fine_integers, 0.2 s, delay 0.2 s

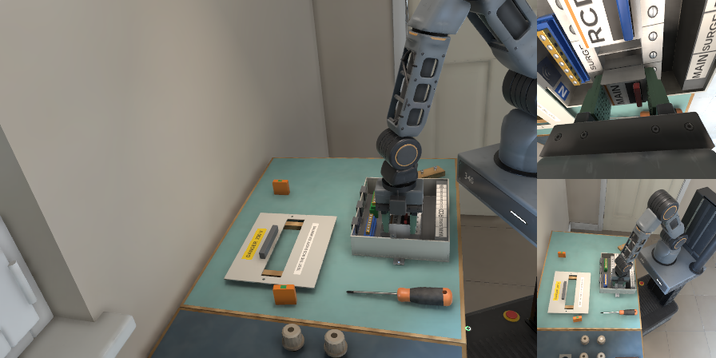R 376 2 68, 0 0 -100, -87 50 0, 45. Base. Camera 739 797 703, -10 -87 -49, -97 20 -16
37592,203,6842,-15753,27142,-50,4455,0,0,0

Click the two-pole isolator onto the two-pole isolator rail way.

37687,177,7036,-15752,27142,-53,5455,0,0,0
